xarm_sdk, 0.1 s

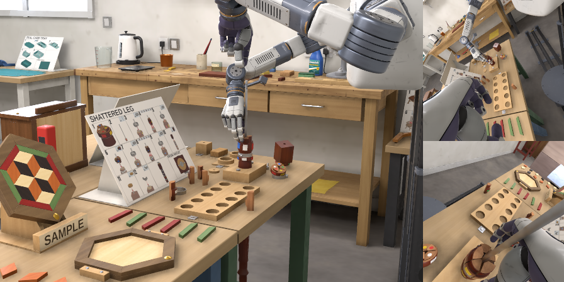R 454 -311 131, -18 -4 -98, 13 99 -6, 58, tips 10 2 124, 21 83 126, 4 67 125, -10 42 60, -21 40 54. L 400 331 434, 0 0 -100, 3 100 0, 23, tips 16 -21 107, 17 -73 108, 6 -44 74, -10 -40 66, -21 -39 59. Base. Camera 280 1686 587, 14 -96 -23, -99 -14 0
right.set_servo_cartesian([454.0, -310.7, 131.3, -176.5, -9.8, 172.1])
right.set_gripper_position(513)
right.move_thumb(10.3, 2.0, 124.3)
right.move_index(21.0, 82.7, 125.5)
right.move_middle(3.8, 67.2, 125.1)
right.move_ring(-9.9, 41.8, 59.9)
right.move_little(-21.1, 40.0, 54.4)
left.set_servo_cartesian([400.4, 330.6, 434.5, 180.0, 0.0, 178.4])
left.set_gripper_position(201)
left.move_thumb(16.2, -20.8, 106.7)
left.move_index(16.8, -73.4, 107.5)
left.move_middle(6.0, -43.7, 74.4)
left.move_ring(-10.0, -40.3, 65.8)
left.move_little(-21.2, -39.0, 59.3)
base.move(0.0, 0.0, 0.0)

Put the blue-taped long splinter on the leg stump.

right.set_servo_cartesian([454.9, -310.5, 139.2, -176.5, -9.8, 172.1])
right.move_thumb(10.5, 1.9, 124.3)
right.move_index(20.9, 82.5, 125.5)
right.move_ring(-9.9, 41.9, 59.9)
right.move_little(-21.5, 39.9, 54.5)
left.set_gripper_position(200)
left.move_thumb(16.6, -20.4, 105.8)
left.move_index(16.8, -73.2, 107.5)
left.move_middle(6.6, -43.9, 73.9)
left.move_ring(-10.1, -40.2, 65.6)
left.move_little(-20.9, -39.0, 59.3)
